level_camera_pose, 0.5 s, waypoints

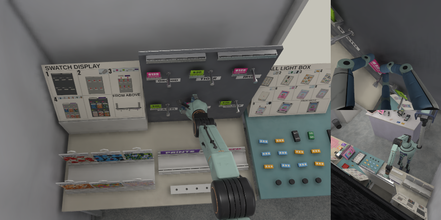R 125 1137 566, -9 63 77, 88 -32 36, 36, tips 0 -38 147, -6 -3 134, -30 17 147. Base. Camera 1425, 0 91 41, 100 0 0
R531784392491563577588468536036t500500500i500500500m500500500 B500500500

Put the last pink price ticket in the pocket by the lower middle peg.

R531784394492563578588468536021t500503499m504495499
